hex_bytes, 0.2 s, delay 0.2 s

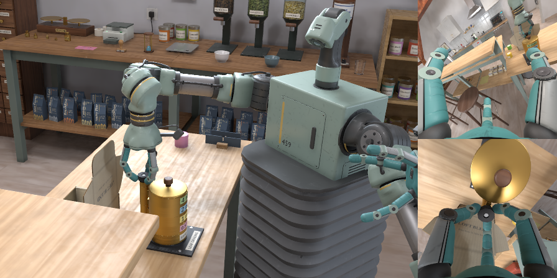R -145 621 1158, 0 100 0, -37 0 -93, 26, tips 0 -23 147, 17 9 146, -18 10 146. L 325 456 885, -100 7 3, 3 4 100, 142, tips 0 82 147, 71 -41 147, -71 -41 147. Base. Camera 801, 2 40 92, 100 -4 0

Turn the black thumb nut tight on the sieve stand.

8008008008007FD3D6C028007D58028368208057DA817804800800800800800800000800800800800800800800800800800800800
